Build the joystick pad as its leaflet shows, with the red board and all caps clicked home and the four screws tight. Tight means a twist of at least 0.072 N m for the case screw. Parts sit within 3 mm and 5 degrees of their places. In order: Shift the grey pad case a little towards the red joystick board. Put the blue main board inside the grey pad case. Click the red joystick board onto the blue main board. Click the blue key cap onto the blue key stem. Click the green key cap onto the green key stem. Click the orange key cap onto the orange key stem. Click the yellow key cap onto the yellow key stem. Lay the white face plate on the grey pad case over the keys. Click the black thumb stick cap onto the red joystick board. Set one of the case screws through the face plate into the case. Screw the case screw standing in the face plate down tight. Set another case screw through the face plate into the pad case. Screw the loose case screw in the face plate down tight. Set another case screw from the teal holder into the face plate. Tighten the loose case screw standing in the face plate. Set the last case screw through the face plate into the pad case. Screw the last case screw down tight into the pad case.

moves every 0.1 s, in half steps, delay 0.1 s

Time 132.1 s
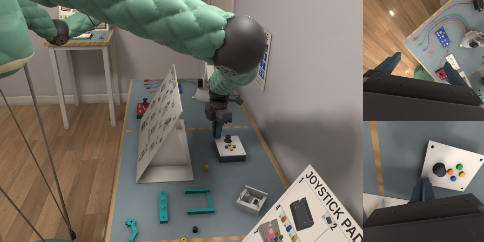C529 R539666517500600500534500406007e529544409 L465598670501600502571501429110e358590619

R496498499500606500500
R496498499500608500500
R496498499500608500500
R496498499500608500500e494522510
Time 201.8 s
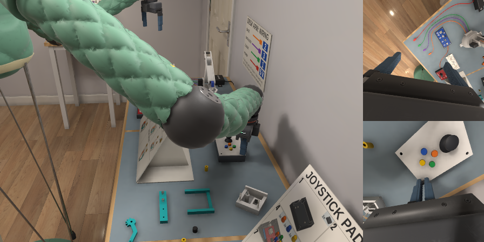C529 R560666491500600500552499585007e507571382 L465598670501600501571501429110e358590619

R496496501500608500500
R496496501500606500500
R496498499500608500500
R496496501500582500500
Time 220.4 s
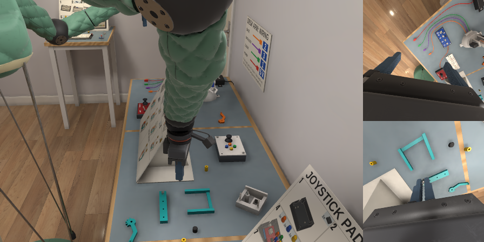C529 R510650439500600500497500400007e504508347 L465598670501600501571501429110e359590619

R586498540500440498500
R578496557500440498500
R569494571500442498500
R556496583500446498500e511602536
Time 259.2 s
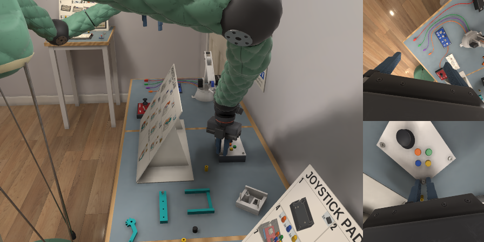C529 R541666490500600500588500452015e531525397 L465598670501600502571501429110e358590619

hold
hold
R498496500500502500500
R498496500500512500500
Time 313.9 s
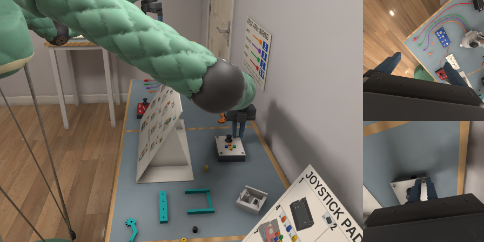C529 R559666519500600500600500509015e521564407 L465598670501600502571501429110e358590619

hold
hold
R498480499500500500515
R498458499
R495432497500498500500
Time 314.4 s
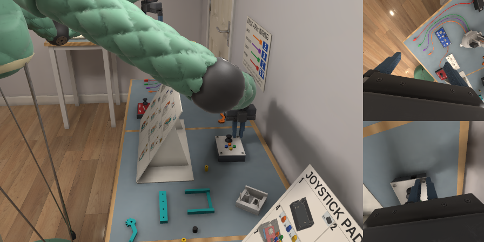C529 R559664519500600500600500509029e521562405 L465598670501600502571501429110e358590619

R492414492500494500500
R485408471500478500500e511454470
R476416446500458500500
R470434429500446500500
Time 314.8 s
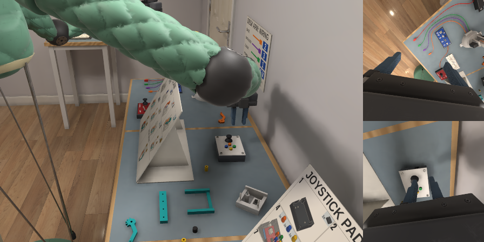C529 R557646514501600500598499521030e523551395 L465598670501600501571500429110e358590619

R466448422500440500500
R466454420500438502500
R463454418499436502500
R467460426498442500500
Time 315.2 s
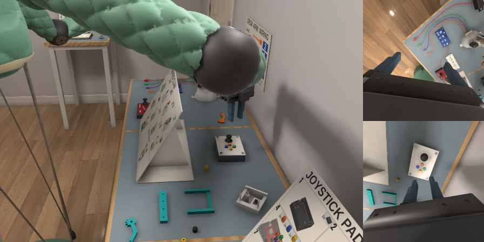C529 R550635497500600500578499562030e520538377 L465598670501600502571501429110e358590619

R472466435500450500500
R475472450500462500500
R483478465498474500500
R489486480499484502500
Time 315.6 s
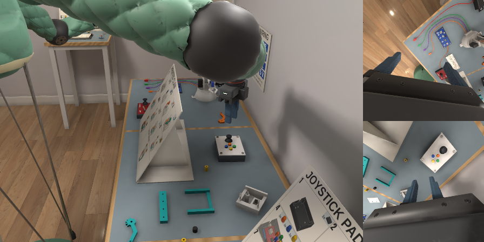C529 R545628484501600500552499585030e516529367 L465598670501600501571501430110e358590619

R493492487500490502500
R497496495500496500500
hold
hold
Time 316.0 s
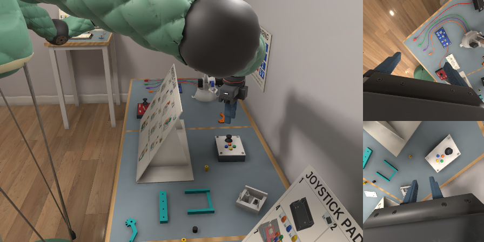C529 R544627482500600500547500588030e516528366 L465598670501600501571501429110e358590619

hold
hold
hold
hold
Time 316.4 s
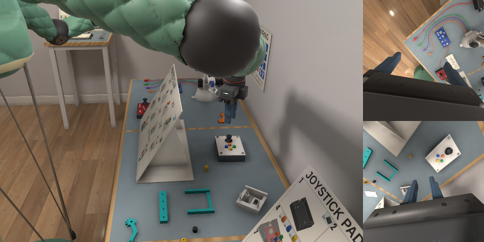C529 R544627482500600500547500588030e516528366 L465598670501600502571501429110e358590619

hold
hold
hold
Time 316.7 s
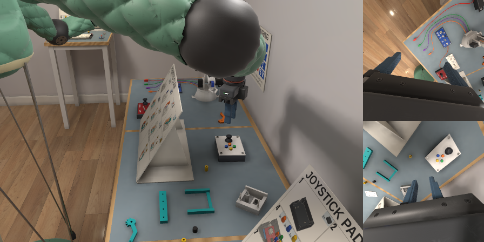C529 R544627482500600500547500588030e516528366 L465598670501600502571501429110e358590619

hold
hold
R496496499
done
